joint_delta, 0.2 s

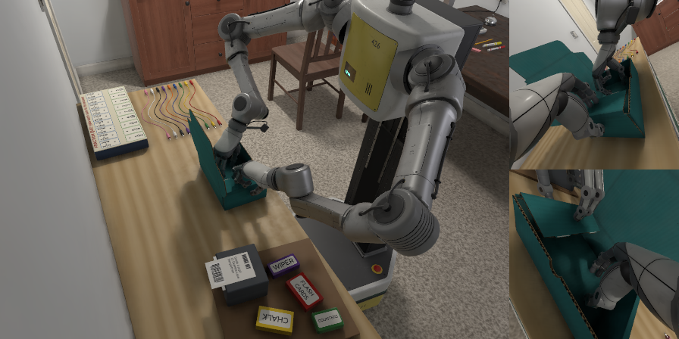R joints 55 51 -99 120 7 -54 80, 519 -96 19, 4 -4 -100, 84 54 1, 45, tips 14 20 134, 25 81 135, 7 81 135, -11 44 72. L joints 55 57 -100 114 -37 -22 103, 500 53 74, 22 -31 -92, -51 77 -38, 45, tips 14 -20 134, 25 -81 135, 7 -81 135, -11 -44 71. Torso joints 757. Base. Camera 778 806 911, -27 -67 -69, -94 35 3

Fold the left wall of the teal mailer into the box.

R488498502492484505506499t500501501i500499500m500500500r500500500 L593484428476569575469500t500500500i501501500m500501500r500500500 T499 B500500500
